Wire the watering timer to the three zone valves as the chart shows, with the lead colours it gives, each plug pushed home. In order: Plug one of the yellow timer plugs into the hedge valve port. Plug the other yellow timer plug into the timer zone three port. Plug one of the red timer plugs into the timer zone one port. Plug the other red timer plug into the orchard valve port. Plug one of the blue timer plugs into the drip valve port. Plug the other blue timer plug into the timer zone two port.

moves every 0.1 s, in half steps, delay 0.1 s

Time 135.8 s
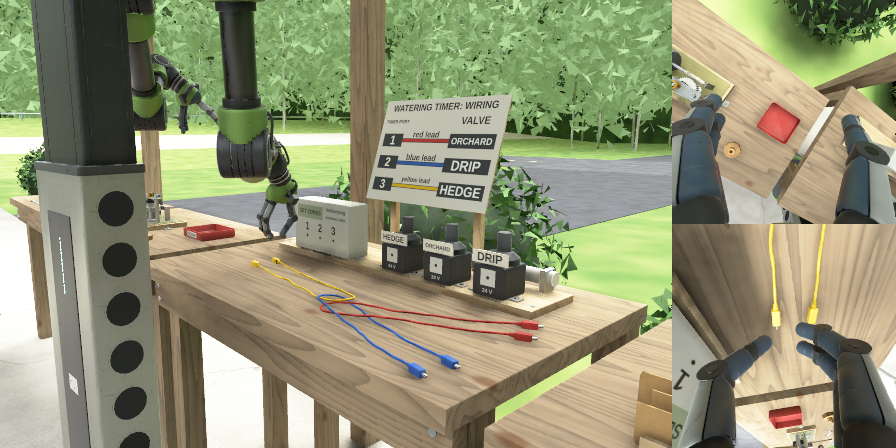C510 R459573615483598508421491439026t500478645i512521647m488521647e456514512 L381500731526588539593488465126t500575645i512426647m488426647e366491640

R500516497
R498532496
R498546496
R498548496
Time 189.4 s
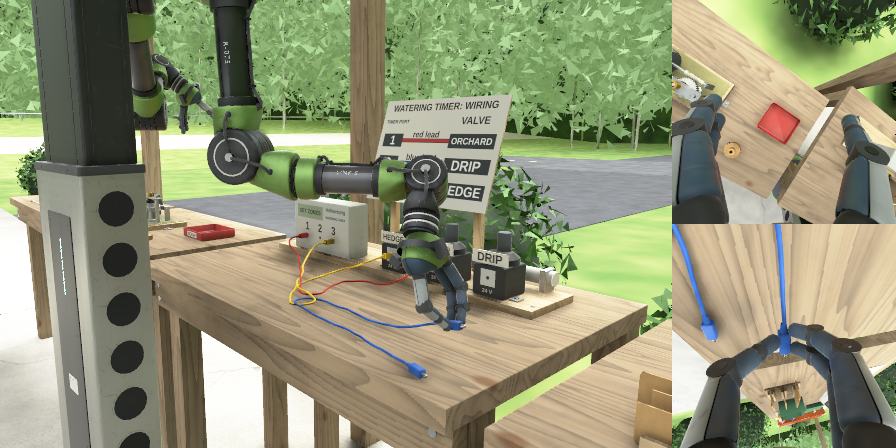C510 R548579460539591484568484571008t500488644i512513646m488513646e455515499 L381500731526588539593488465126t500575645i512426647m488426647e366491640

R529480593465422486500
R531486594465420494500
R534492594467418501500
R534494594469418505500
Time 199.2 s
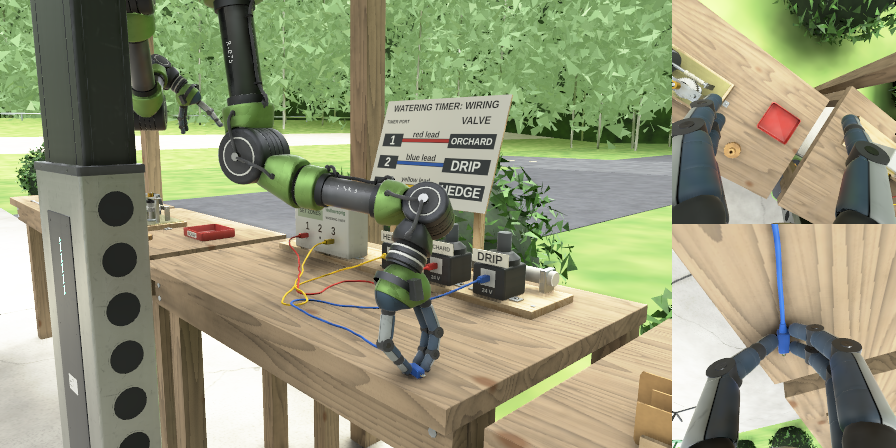C510 R531592442516598489588491546011t500485646i512514647m488513648e464515495 L381500731526588539593487465126t500575645i512426647m488426647e366491640

Rt500516493i500489495m500487494
Rt500525487i500483491m500481491
Rt500526487i500481491m500480491
Rt500524487
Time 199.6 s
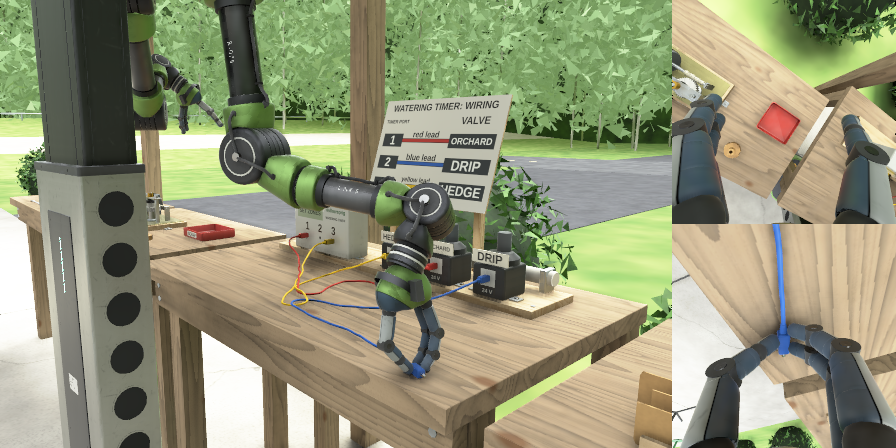C510 R531592442516598489588491546008t500487644i512512646m488512646e464515495 L382500731526588539593488465126t500575645i512426647m488426647e366491640

Rt500521490i500483493m500481492
R500498500t500519491i500484493m500483492
R502474507498498499500t500516493i500487495m500485494
R506446521497494497500i500487494
R510426556495486493500
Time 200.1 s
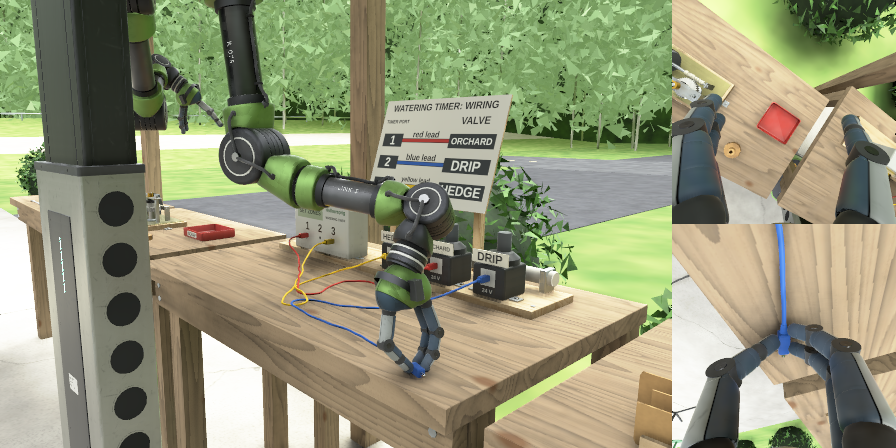C510 R531591442516598489588491546007t500487644i512512646m488512646e463515495 L382500731526588539593488465126t500575645i512426647m488426647e366491640

R511420593492478491500
R512428625492472488500t500519491i500484493m500483492
R511442645494468485500t500521489i500482492m500481491
R509458654497464485500t500523488i500481491m500479490
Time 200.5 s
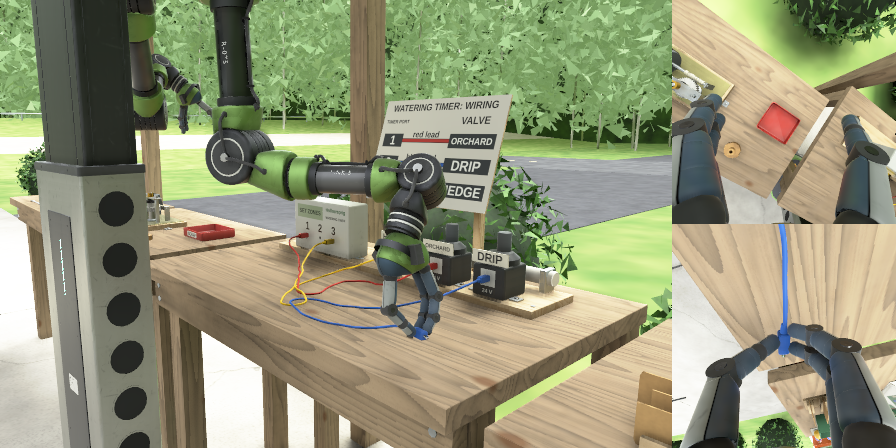C510 R533579454521597486583490555008t500487644i512512646m488512647e455515499 L382500731526588539593488465126t500575645i512426647m488426647e366491640

R508470655500460484500
R505478656501456483500
R501482657503454484500
R493486657504452485500
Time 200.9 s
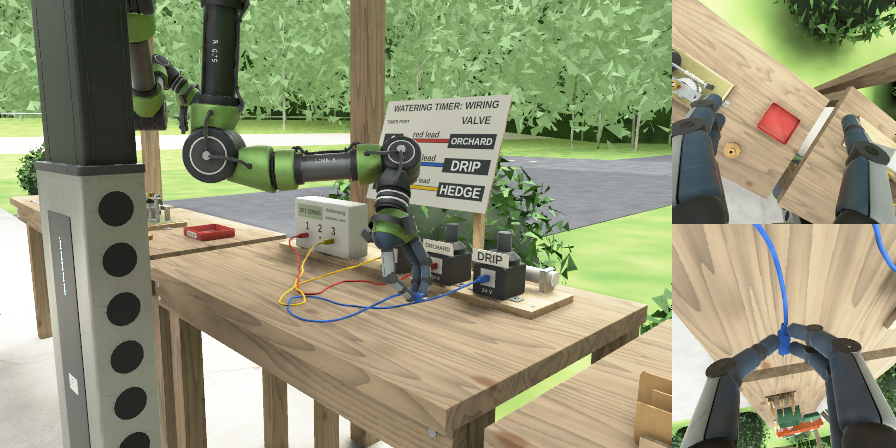C510 R535573479531594489569485571007t500488644i512512646m488511646e444514499 L381500731526588539593488465126t500575645i512426647m488426647e366491640

R488488657506450490500
R481492656508448491500
R475494654508446494500
R468494653507446495500
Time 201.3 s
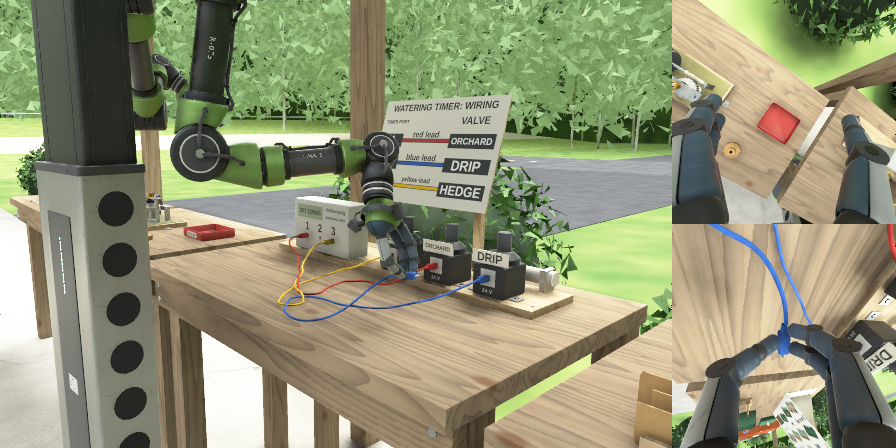C510 R534571504539592500547480586007t500488644i512512646m488511646e438513493 L381500731526588539593488465126t500575645i512426647m488426647e366491640

R459496651507444498500
R450496649506444500500
R444496647507444501500
R436496645504444501500
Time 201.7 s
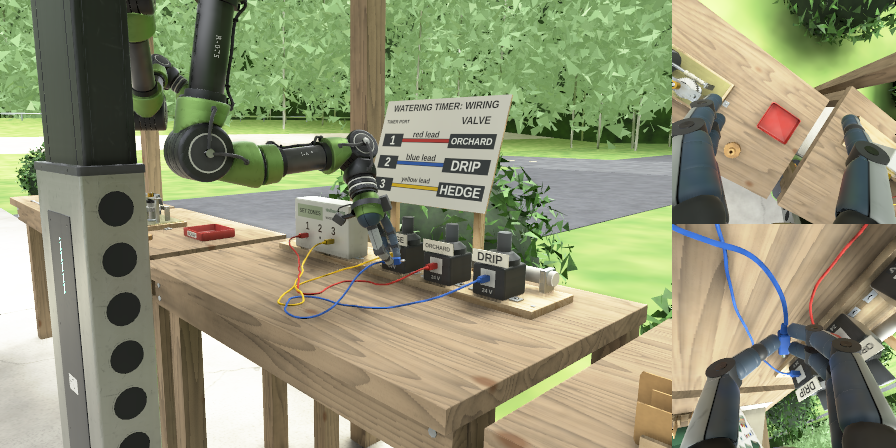C510 R528570529539591514520477595007t500488644i512512646m488511646e440513487 L381500731526588539593488465126t500575645i512426647m488426647e366491640

R430498642503444503500
R421500640502444504500
R416500636500446506500
R411500634499446507500
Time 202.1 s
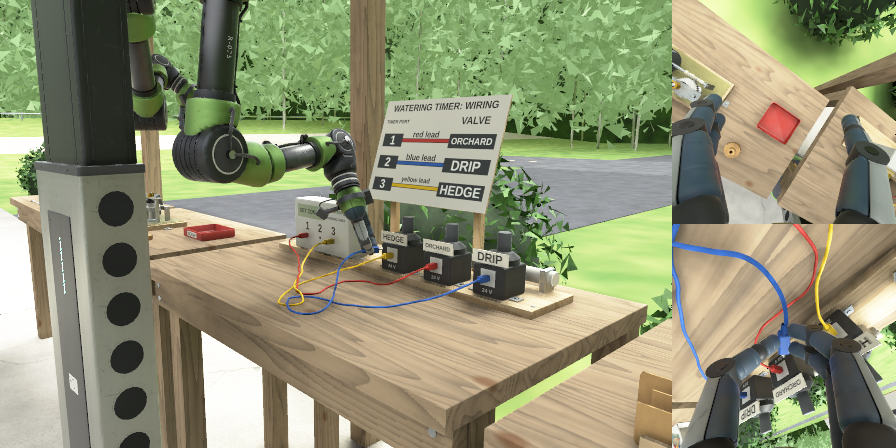C510 R518570552533591525491476597007t500488644i512512646m488511646e447514485 L381500731526588539593488465126t500575645i512426647m488426647e366491640

R408500634496448507500
R402500635494448508500
R399502635492450506500
R399504635489452507500
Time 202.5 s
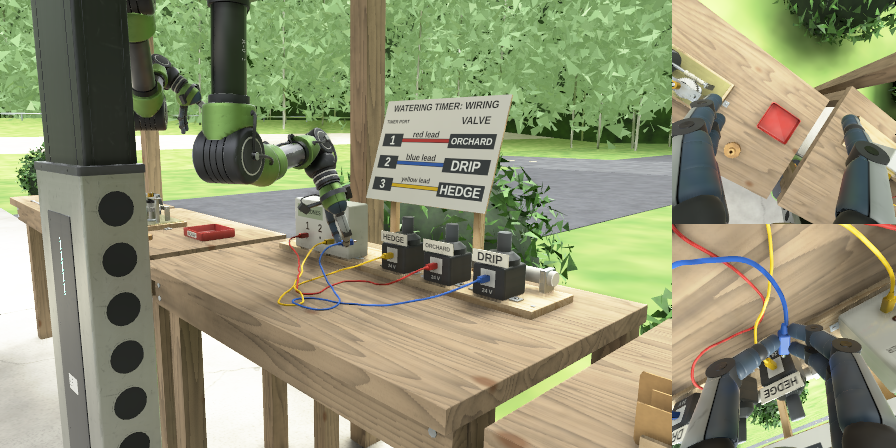C510 R503570573522593531465478591007t500488644i512512646m488511646e454515491 L381500731526588539593488465126t500575645i512426647m488426647e366491640

R401506636485456506500t500522489i500480490
R405510640483460504500
R411514640485462503500
R425520633485468503500
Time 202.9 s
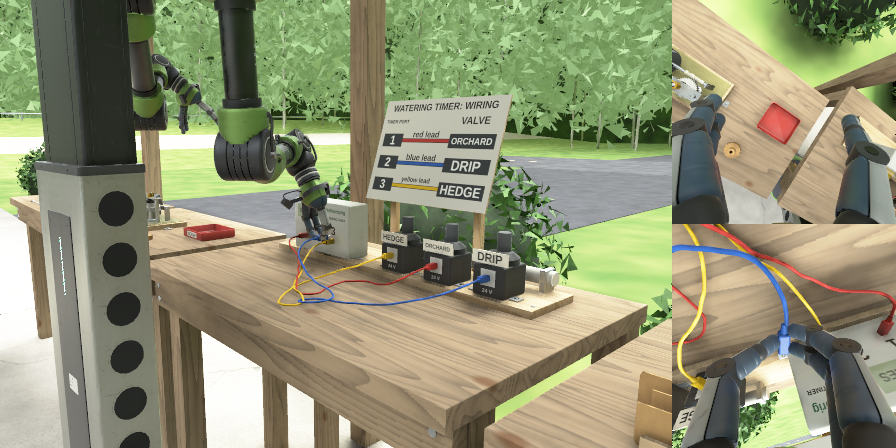C510 R488571595512595528444483581007t500487644i512512646m488511646e458515508 L381500731526588539593488465126t500575645i512426647m488426647e366491640

R439524622486472501500
R465526601489480501500
R490524580492486501500
R507520553494492500500
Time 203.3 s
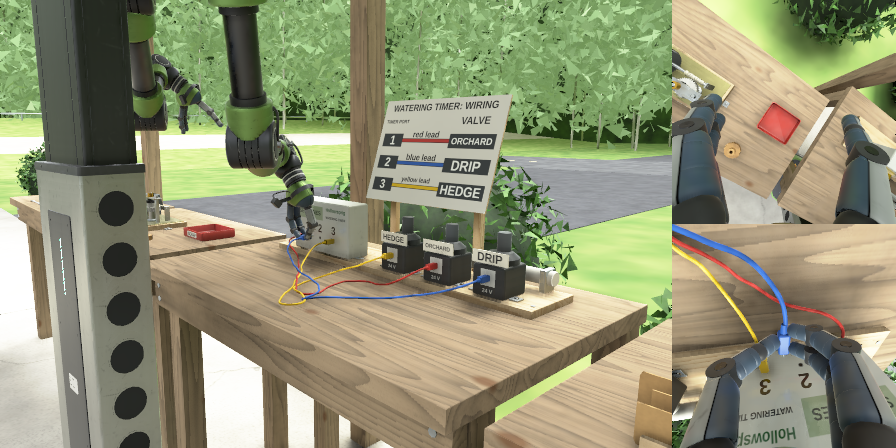C510 R478575615508597521432490573007t500487644i512512646m488511646e458510530 L381500731526588539593488465126t500575645i512426647m488426647e366491640

R516514534
R514510517500498500500
Rt500517493i500484493m500483493
Rt500515494i500486494m500485494
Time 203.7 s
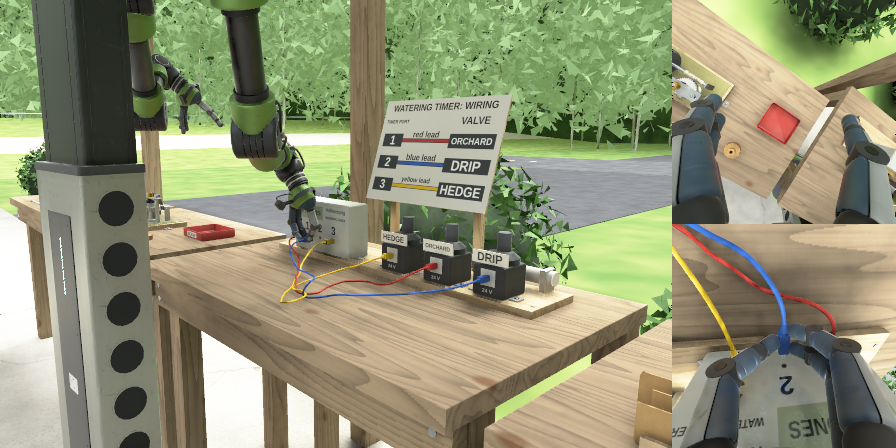C510 R479578623507598519430492571007t500487644i512512646m488511646e458506539 L382500731526588539593488465126t500575645i512426647m488426647e366491640

hold
hold
R507498504501496498500
R512496507501494498500
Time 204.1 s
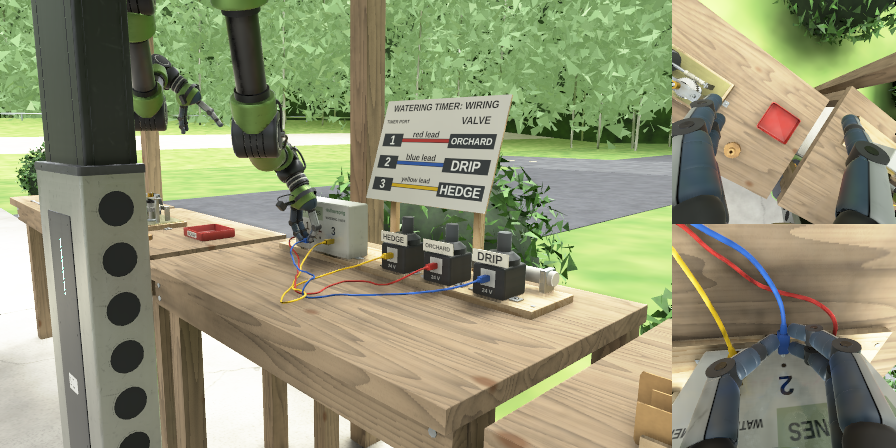C510 R479578623507598519430491570008t500487645i512512646m488511647e459506540 L381500731526588539593488465126t500575645i512426647m488426647e366491640

R515496510
R515496510
R515498510
R515498510
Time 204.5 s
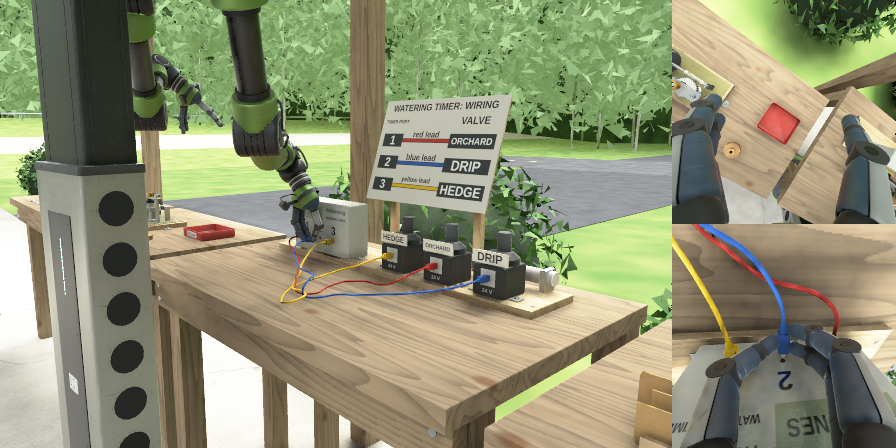C510 R481578625507598519428492569008t500487645i512512646m488511647e459505541 L381500731526588539593488465126t500575645i512426647m488426647e366491640

R516498509
R518498510
R518498513t500519492i500484493m500484493
R520498514t500521490i500482492m500481491
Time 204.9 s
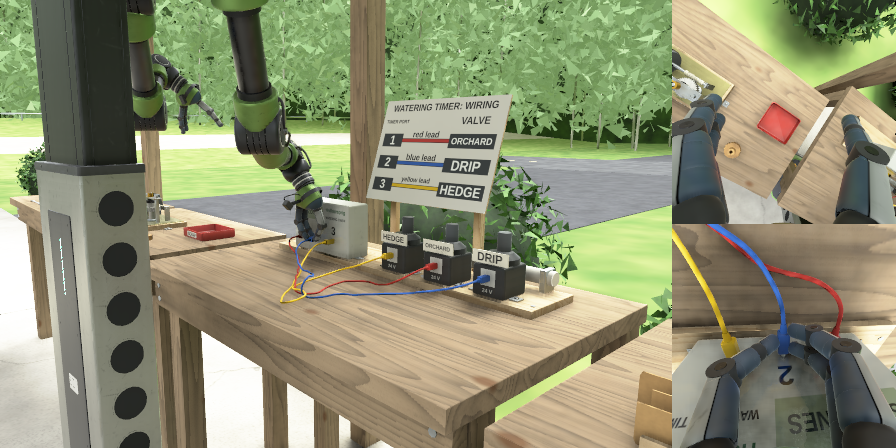C510 R483578626507598519428492568008t500487645i512512646m488511647e460504543 L381500731526588539593488465126t500575645i512426647m488426647e366491640

R518498513t500523488i500480490m500480490
R514498512
R503498503
R497498495t500522489
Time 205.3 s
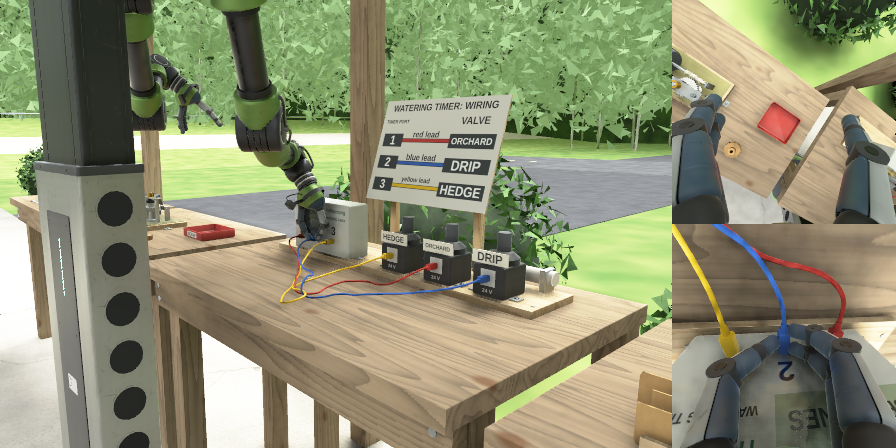C510 R485578628507598519427492568007t500487644i512512646m488511646e461503545 L381500731526588539593487465126t500575645i512426647m488426647e367491640

R497498495
R497498495
hold
hold
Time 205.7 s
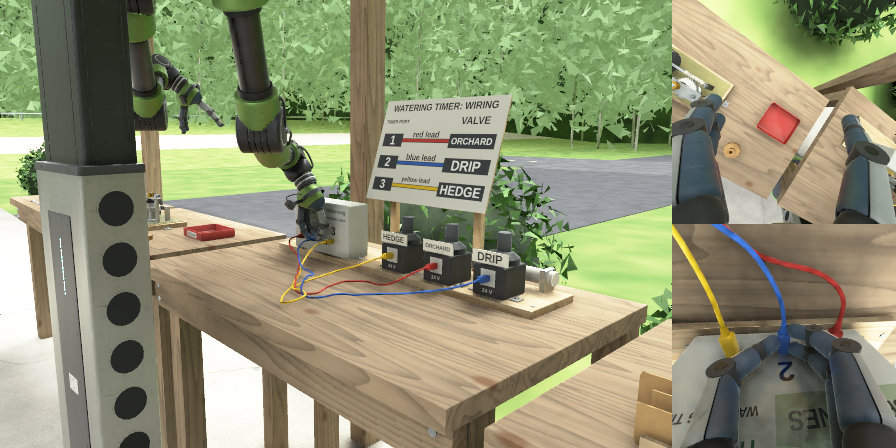C510 R485578628507598519428492569007t500487644i512512646m488511646e461503544 L382500731526588539593488465126t500575645i512426647m488426647e367491640

Rt500517492i500484493m500483492
Rt500515494i500486494m500485493
Rt500512496i500489496m500489496
R500498497t500504499i500496499m500496499
R501498498t500500499i500501500m500501500
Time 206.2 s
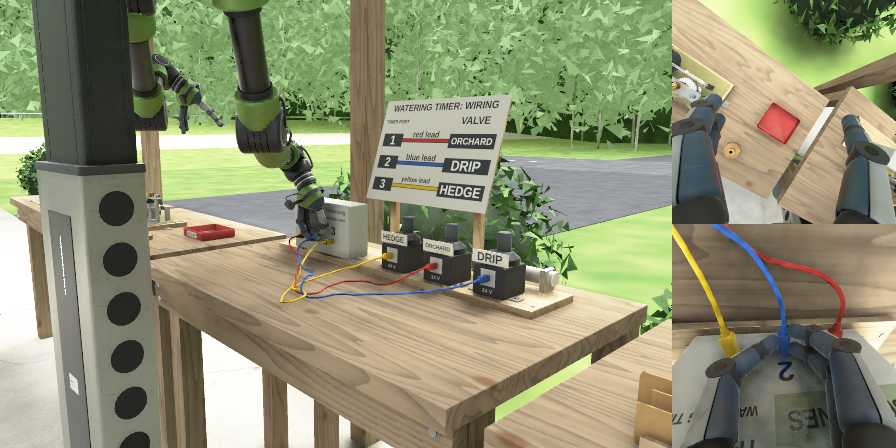C510 R484578628507598520428492569009t500486645i512512646m488511647e460503544 L382500731526588539593488465126t500575645i512426647m488426647e366491640

Rt500499500i500502500m500502500
Rt500497499i500503499m500503499
R500498497t500496500i500504500m500504500
R495494493t500493500i500507500m500508500
R486480486503500500500t500495501i500505501
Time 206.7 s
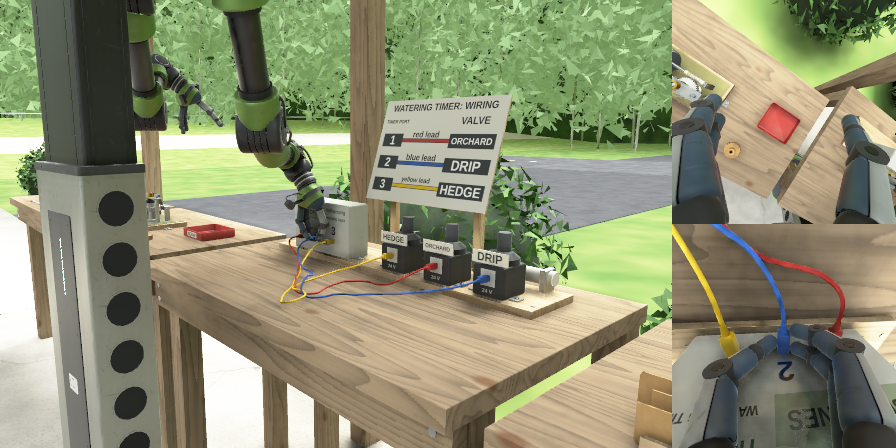C510 R484578628507598519428492569014t500483645i512515646m488514646e460503544 L381500731526588539593488465126t500575645i512426647m488426647e366491640

R475464474507500501500m500505500
R469456466523498498500
R465454458542496496500t500496500i500505500m500504500
R463450448556496495500t500488500i500513500m500512500
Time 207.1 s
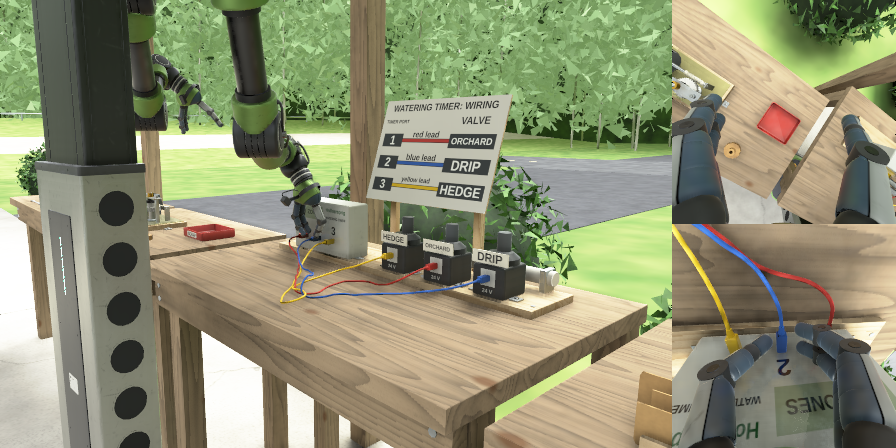C510 R481574625507597523427489568025t500478645i512520647m488521647e459507538 L382500731526588539593488465126t500575645i512426647m488426647e366491640

R456442437562494495500t500480500i500521500m500520500
R446430421549492497500t500481500i500519500m500519500
R437422407533490499500
R435424398513490503500
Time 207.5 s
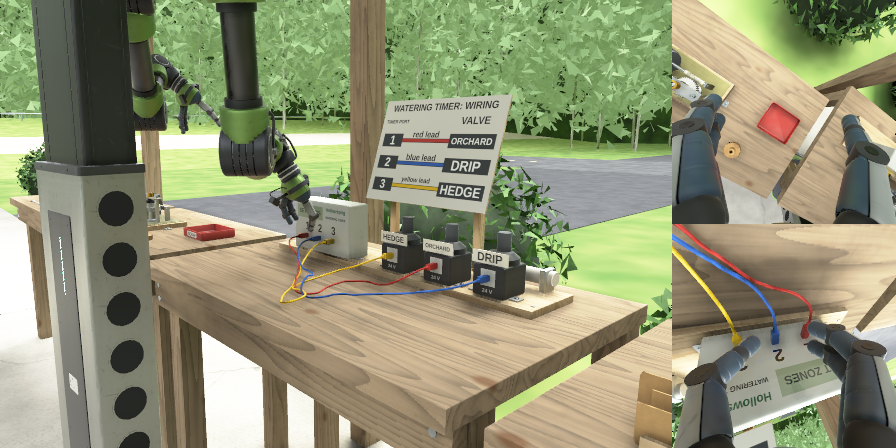C510 R475566617509586551425472560058t500462646i512537647m488537647e457514512 L381500731526588539593487465126t500575645i512426647m488426647e366491640

R434438395502490504500
R443464403499492504500
R455490417500494503500
R471510441500496503500
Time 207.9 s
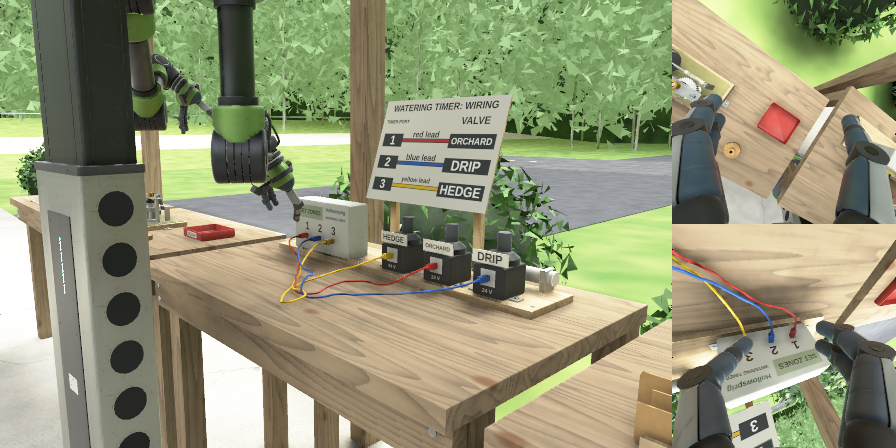C510 R464555602505583555422468554069t500456646i512543647m488543647e457515495 L381500731526588539593487465126t500575645i512426647m488426647e366491640

R483520465
R491518482
R495512490
hold
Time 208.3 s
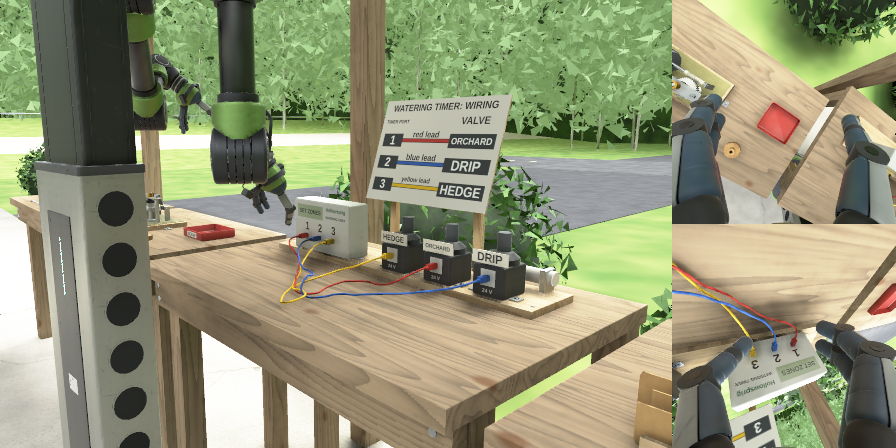C510 R461557594503583556422467553070t500456645i512543647m488543647e458515488 L382500731526588539593488465126t500575645i512426647m488426647e366491640

hold
hold
hold
hold
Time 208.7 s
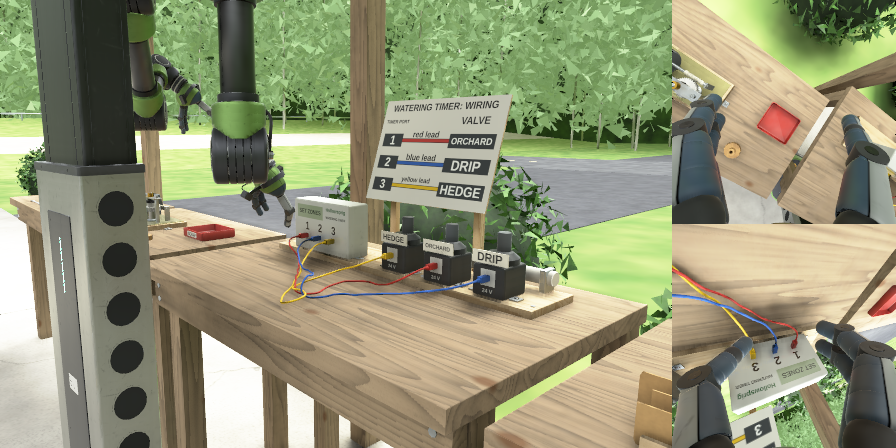C510 R460558594503583555422467553070t500456645i512543647m488543647e458514487 L381500731526588539593488465126t500575645i512426647m488426647e366491640

hold
hold
hold
hold
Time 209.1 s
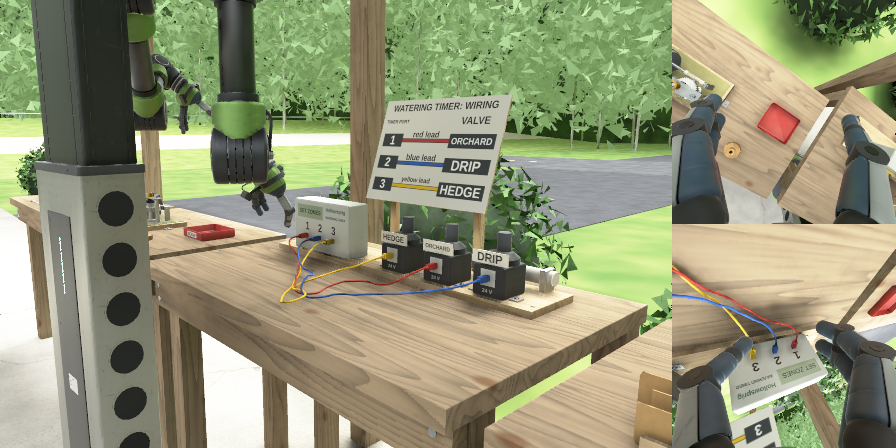C510 R460558594503583555422467553070t500456645i512543647m488543647e458514487 L381500731526588539593488465126t500575645i512426647m488426647e366491640

hold
hold
hold
hold
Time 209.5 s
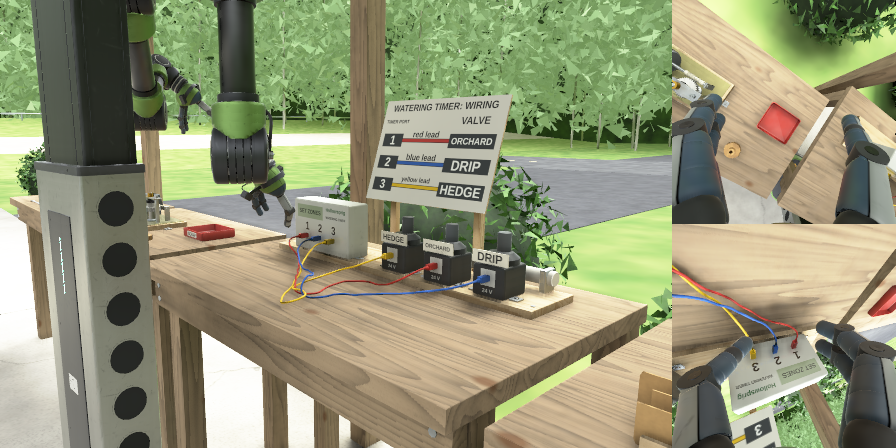C510 R460558594503583555422467553070t500456645i512543647m488543647e458514487 L381500731526588539593488465126t500575645i512426647m488426647e366491640

done
